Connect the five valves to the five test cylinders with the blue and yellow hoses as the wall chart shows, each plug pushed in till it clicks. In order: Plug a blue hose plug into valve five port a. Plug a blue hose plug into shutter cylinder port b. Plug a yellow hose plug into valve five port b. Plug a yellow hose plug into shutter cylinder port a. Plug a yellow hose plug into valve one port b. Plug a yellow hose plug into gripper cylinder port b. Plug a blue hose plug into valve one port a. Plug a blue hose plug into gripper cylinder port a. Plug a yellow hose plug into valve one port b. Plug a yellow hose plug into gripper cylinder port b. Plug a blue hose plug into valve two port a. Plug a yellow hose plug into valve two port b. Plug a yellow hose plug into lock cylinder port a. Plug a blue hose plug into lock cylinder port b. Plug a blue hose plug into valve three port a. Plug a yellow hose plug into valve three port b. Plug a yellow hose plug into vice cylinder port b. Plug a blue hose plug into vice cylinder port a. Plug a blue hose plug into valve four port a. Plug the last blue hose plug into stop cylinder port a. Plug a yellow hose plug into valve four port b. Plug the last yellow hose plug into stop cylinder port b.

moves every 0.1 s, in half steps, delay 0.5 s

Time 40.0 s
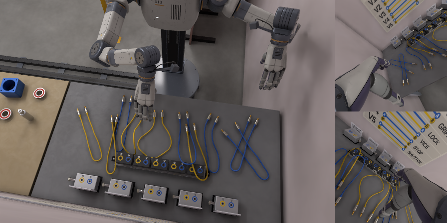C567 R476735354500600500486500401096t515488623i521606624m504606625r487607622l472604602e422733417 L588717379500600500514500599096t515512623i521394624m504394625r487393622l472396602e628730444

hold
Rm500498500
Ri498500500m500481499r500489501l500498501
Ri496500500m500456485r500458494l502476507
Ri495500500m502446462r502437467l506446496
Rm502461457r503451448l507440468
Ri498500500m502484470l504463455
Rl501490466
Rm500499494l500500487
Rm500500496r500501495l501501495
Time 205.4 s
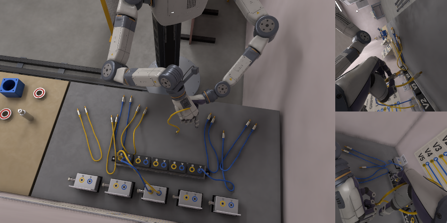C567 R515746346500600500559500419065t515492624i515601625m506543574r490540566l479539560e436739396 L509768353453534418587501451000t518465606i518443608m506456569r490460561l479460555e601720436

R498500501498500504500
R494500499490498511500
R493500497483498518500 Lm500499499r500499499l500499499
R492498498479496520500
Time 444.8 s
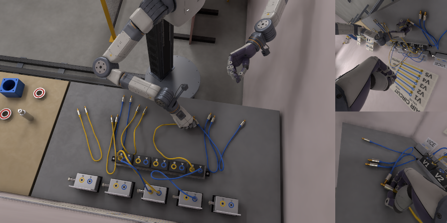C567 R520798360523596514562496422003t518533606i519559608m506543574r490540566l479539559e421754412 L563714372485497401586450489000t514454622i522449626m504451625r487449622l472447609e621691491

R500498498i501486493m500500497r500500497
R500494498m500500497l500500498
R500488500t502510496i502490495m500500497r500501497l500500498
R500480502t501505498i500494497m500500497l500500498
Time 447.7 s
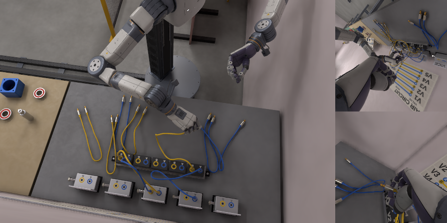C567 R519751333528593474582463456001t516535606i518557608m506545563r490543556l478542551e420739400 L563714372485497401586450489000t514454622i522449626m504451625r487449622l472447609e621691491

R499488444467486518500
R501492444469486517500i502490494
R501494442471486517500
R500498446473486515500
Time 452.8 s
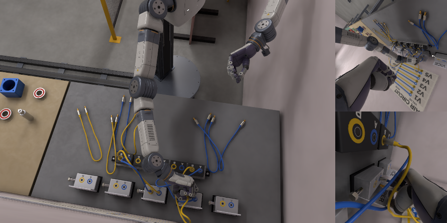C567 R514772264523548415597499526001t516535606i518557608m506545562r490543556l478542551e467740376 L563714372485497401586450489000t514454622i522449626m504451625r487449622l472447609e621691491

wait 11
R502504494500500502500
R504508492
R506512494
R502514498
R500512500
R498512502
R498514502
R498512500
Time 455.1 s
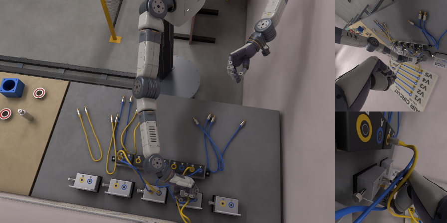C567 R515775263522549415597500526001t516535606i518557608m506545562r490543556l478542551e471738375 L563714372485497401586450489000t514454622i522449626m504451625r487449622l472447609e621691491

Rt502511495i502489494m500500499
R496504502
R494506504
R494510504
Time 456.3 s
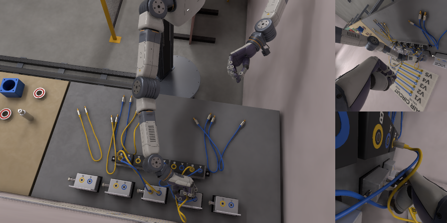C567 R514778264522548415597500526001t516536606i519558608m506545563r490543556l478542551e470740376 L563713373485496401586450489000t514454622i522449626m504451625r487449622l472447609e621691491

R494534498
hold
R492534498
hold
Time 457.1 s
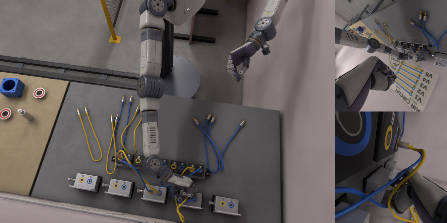C567 R514780264523548415597499525000t514537604i518558608m506545563r490543556l478542551e475736374 L563713373485496401586450489000t514454622i522449626m504451625r487449622l472447609e621691491

R500504498t505513494i503485490m500500502r500499502l500499501
Rt503502500i500497496m500500506r500498506l500499503
Rt502494502i499505499m500498508r500499506l501497506
Rt502492502i499506499m500499508r500499507l501498507
Rt502492502i499505500m500499504r500499505
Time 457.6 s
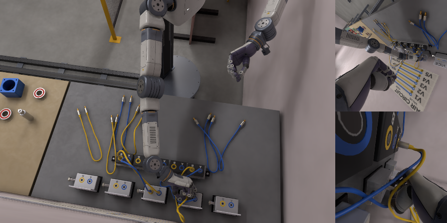C567 R514780264523548415597499525000t514537604i518558609m506545563r490543556l478542551e474737374 L563713373485496401586450489000t514454622i522449626m504451625r487449622l472447609e621691491

Rt502493501m500500504
Rt502495501i500500501m500501504
R498502498t501489500i499506500m499501504
R494496510t499479504i497517506m499501505
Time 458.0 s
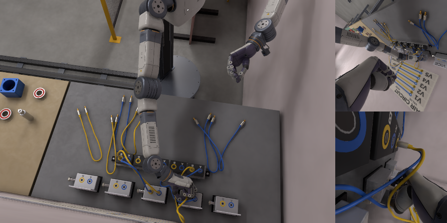C567 R513780264522549415597500525002t516535605i518561608m506544568r490541561l478540554e472739375 L563713372485497401586450489000t514454622i522449626m504451625r487449622l472447609e621691491

R491486524t499470513i498525516m499501505
R484472545t498464513i498525515m500501503e400534537
R483458559t502471508i500520509m500500499e384514539
R481450569t502483501i501508502
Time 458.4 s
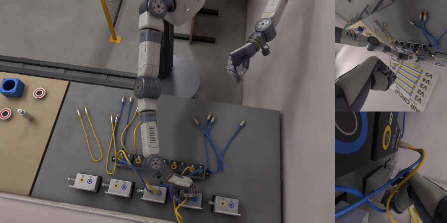C567 R514780264522549415597500526011t517528606i517565608m507543571r490540566l479539559e472739375 L563713373485496401586450489000t514454622i522449626m504451625r487449622l472447609e621691491

R481444575t501496500i501500501
R481442573t499501500i500498500m500500499
R483450565t499505502i500497501
R488458553t499518504i500487502m501500497r500500499l500501499
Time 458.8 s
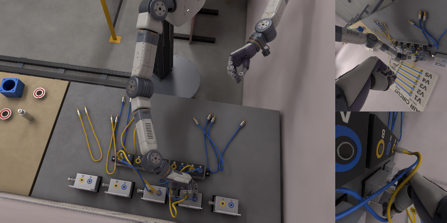C567 R512777269522549415597501525052t516500620i515591624m506544577r490540566l479539559e460745380 L563714372485497401586450489000t514454622i522449626m504451625r487449622l472447609e621691491

R492468540t500529503i501476501r500500497l501500497
R497480522t499502499i500503498m500500501r500500501l500500501
Rt500499499i500504499m500500501r500500501l500500501
R500500500t499487498i499515498m500500501r500500502
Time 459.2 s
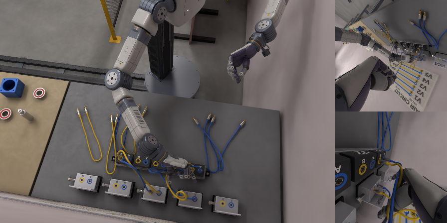C567 R509768281522549415597501525069t517487623i515598626m506544575r490540566l479539559e437741388 L563714372485497401586450489000t514454622i522449626m504451625r487449622l472447609e621691491

Rl501500501
hold
hold
hold
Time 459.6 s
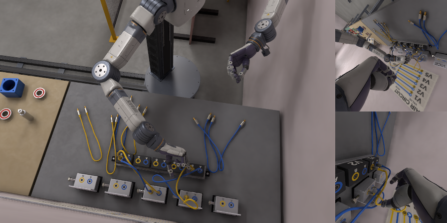C567 R506760292522549415597500526038t516510626i516582627m506544573r490540564l479539558e427734391 L563714372485497401586450489000t514454622i522449626m504451625r487449622l472447609e621691491

hold
hold
hold
hold
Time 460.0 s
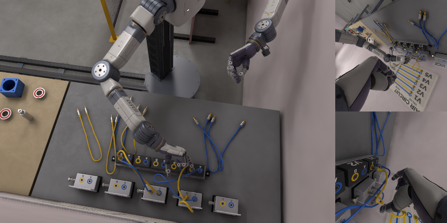C567 R506760291522549416597500526058t515497625i515596625m506544574r490540566l479539560e427734392 L563714372485497401586450489000t514454622i522449626m504451625r487449622l472447609e621691491

hold
hold
hold
R507494516506498500500t500504500i500494500
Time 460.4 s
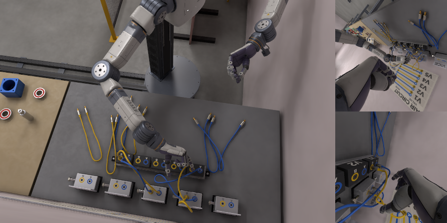C567 R506760292522549416597500526058t515497625i515596625m506544574r490540566l479539560e427734392 L563714372485497401586450489000t514454622i522449626m504451625r487449622l472447609e621691491

R514490533514496501500t500509497i500487490
R522486553524492503500t500511491i500487488e484454497
R527486563532490503500t500512485i501489484e486448495
R527486565536490502500t501510486i502490491
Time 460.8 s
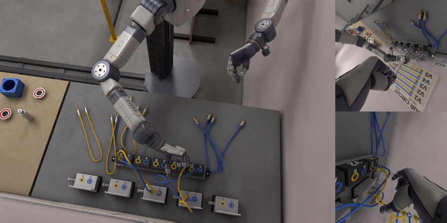C567 R506760292522549415597500526058t515497625i515596625m506544574r490540566l479539560e427734392 L563714372485497401586450489000t514454622i522449626m504451625r487449622l472447609e621691491

R527492561538488504500t502512490i502490495
R525496555538488504500t502512496
R524498553538488504500t500507499i500495500
R522500553538488504500t500507499i500495500e515474483
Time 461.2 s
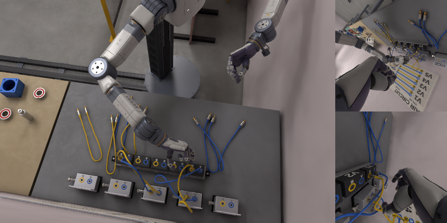C567 R509758299525558423596498529039t515508619i515581615m506544574r490540566l479539560e425729391 L563714372485497401586450489000t514454622i522449626m504451625r487449622l472447609e621691491

R520502549538488502500t499497499i500498499e519502485
R522506547538488504500t500503498i501493497m500500498r500500498l500500498
R524510547538488506500t500501500i500499500m500500501r501500500l500500499
R526510547535488514500m500500501r500500501l500500501
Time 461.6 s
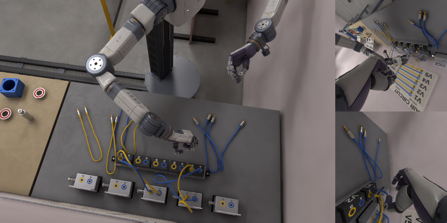C567 R515758312528577443593492535019t517523607i517570607m506544574r490540566l479539560e425720389 L563714372485497401586450489000t514454622i522449626m504451625r487449622l472447609e621691491

R526514547533490521500i500500501r500500501l500500501
R528516547531490525500t501505498i501494498m500500498r499500498l500501499
R528522545529488525500t501502500i500499500m499500500r500500499l500500499
R526530541529488525500i500502501m500500501r500500501l500500501
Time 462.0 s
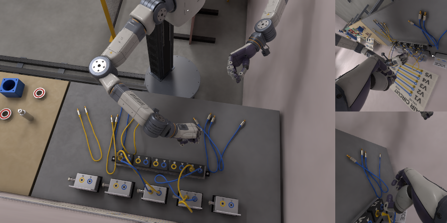C567 R520759324529590468590485540013t516526605i518564606m506544573r490540565l479539559e429720386 L563714372485497401586450489000t514454622i522449626m504451625r487449622l472447609e621691491

R526538541531488525500r500500501l500500501
R526546539531488525500
R526552537529488523500
R522564533529490523500
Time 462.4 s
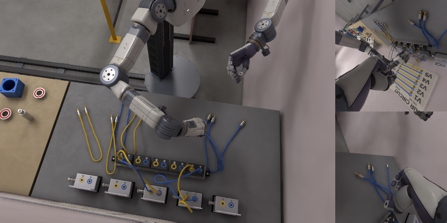C567 R525762334518598491589488543009t517529605i518562606m506544573r490540565l479539559e438728382 L563714372485497401586450489000t514454622i522449626m504451625r487449622l472447609e621691491

R517570529527490523500
R511568526519492517500
R505558520510496510500
R497546514504498504500
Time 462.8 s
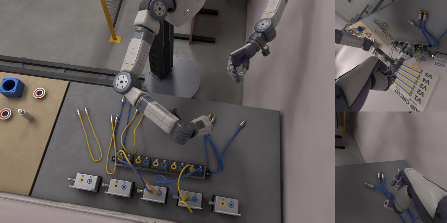C567 R529770343500599514587493549011t518529606i518565608m506544574r490540566l478539560e451735378 L563714372485497401586450489000t514454622i522449626m504451625r487449622l472447609e621691491

R496532510
R496518506500500500500
R500508502
hold
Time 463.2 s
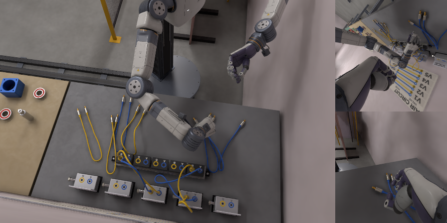C567 R532784350486595529584496554011t518529606i518565608m506544574r490540566l478539560e463741377 L563714372485497401586450489000t514454622i522449626m504451625r487449622l472447609e621691491

hold
R496510510
R495524518498500500500t500503499i500497499m500500499r500500499l501500499
R493534520t500501500i499500500m499500500r500500501l501500500
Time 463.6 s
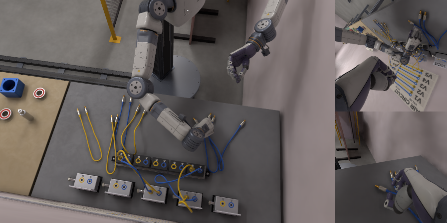C567 R531789352485594530584496554011t518529606i518565608m506544574r490540566l478539560e464744378 L563714372485497401586450489000t514454622i522449626m504451625r487449622l472447609e621691491

R495534518498502498500t500503499i500497499m500500499r500500499l500500499e480504507
R497528512t500499501i500500501m500500501r500500501l500500501
R496520508t500502500i500497500m500500499r500500499l500500499
R498510504t500499501i500500501m500500501r500500501l500500501
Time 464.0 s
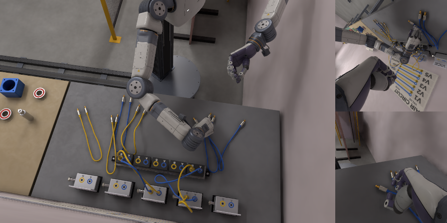C567 R531791353485594530584496554010t518529606i518565608m506544574r490540566l478539560e463744379 L563714372485497401586450489000t514454622i522449626m504451625r487449622l472447609e621691491

hold
Ri500501500m500500501
Rt500504501i501495500
hold
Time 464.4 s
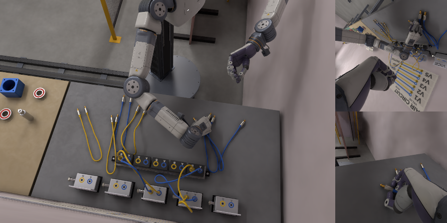C567 R530797356486595529585496553008t518531606i518563608m506543574r490540566l479539559e460745380 L563714372485497401586450489000t514454622i522449626m504451625r487449622l472447609e621691491

Ri501495500
Rt500498500i500499499
Rt500504498i500494496m500500498r500500498l501500498
R500502500t501510495i502489493m500500497r500500497
R500498500t501514493i503487492m500500497r500500497l501500497
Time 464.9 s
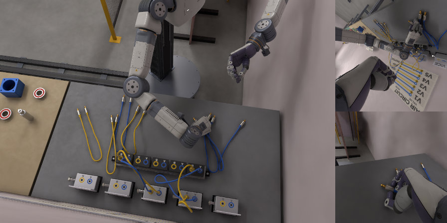C567 R530797356486595529585496553006t518532606i518562608m506543575r490540567l478539560e459746380 L563714372485497401586450489000t514454622i522449626m504451625r487449622l472447609e621691491

R500492500t501511495i502489494m500500497r500500497
R500482500t500507497i501492497m500500497r500500497l501500497
R500474500t500505498i501494498m500500497r500500497
R500476500m500500497r500500497l500500498
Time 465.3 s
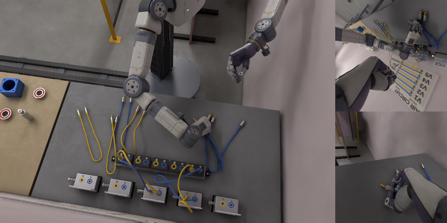C567 R530798356486595529585496553003t518533605i518559607m506543574r490540566l479539560e459746381 L563714372485497401586450489000t514454622i522449626m504451625r487449622l472447609e621691491

Rm500500497r500500497l500500498
Rm500500497l500500498
hold
Rm500501497r500501498l500501498
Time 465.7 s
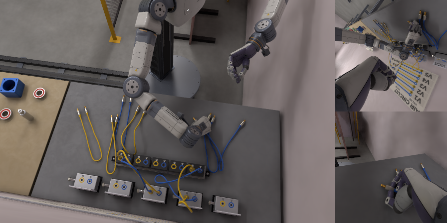C567 R530796356486595529585496553001t518535605i518558607m506543570r490540562l479539556e459745380 L563714372485497401586450489000t514454622i522449626m504451625r487449622l472447609e621691491

R498488500t501508496i502491495
R492470498t501509496i502490495l500501499
R480452495500500494500t501510496i502489495m500501499r499501499l500501499
R463442490497500486500
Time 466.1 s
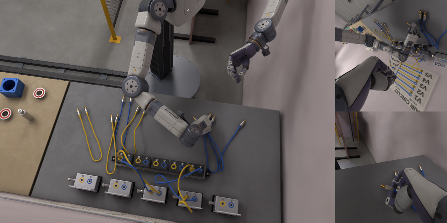C567 R530793356486595529585496553001t517535605i518558608m506544565r490540559l479539553e458744380 L563714372485497401586450489000t514454622i522449626m504451625r487449622l472447609e621691491

R449444488497500474500
R443452487496498466500t502511494i502489493r500502500l500501500
R441462487498498462500
R445468487498498460500t502511495i502490494r500502499
